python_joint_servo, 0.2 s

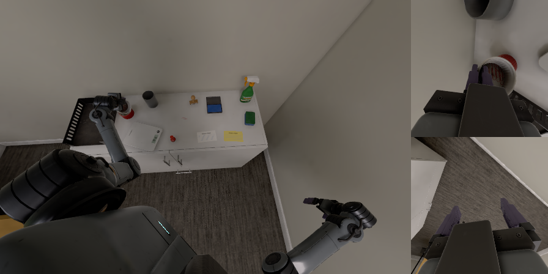R joints 21 8 21 72 -6 -94 -16, 523 -430 72, 0 0 -100, 0 -100 0, 94. L joints 0 13 74 89 -30 -57 -88, 264 787 147, 39 54 -75, -59 -48 -65, 11. Torso joints 569. Camera 203 38 857, 29 25 -92, 66 -75 0
right.servo_j([0.359, 0.133, 0.359, 1.253, -0.102, -1.636, -0.280])
right.gripper.move(0.094)
left.servo_j([-0.003, 0.221, 1.289, 1.558, -0.532, -0.997, -1.531])
left.gripper.move(0.011)
torso.move(0.569)

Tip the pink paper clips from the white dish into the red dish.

right.servo_j([0.359, 0.134, 0.359, 1.252, -0.102, -1.634, -0.280])
left.servo_j([-0.084, 0.247, 1.182, 1.497, -0.314, -0.807, -1.642])
left.gripper.move(0.000)
